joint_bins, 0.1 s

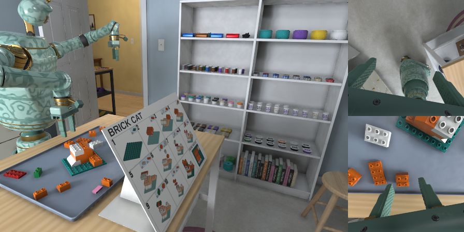R joints 68 95 -76 138 -129 91 40, 304 -382 83, 0 -1 -100, -37 -93 1, 47. L joints 123 60 -90 95 158 -140 105, 479 352 323, -1 0 -100, 23 -97 0, 110. Torso joints 283. Base. Camera 568 -1284 462, 20 92 -34, 98 -20 2

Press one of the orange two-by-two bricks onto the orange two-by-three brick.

124 124 124 127 121 124 144 110 128 128 128 128 128 128 128 255 128 128 128 128
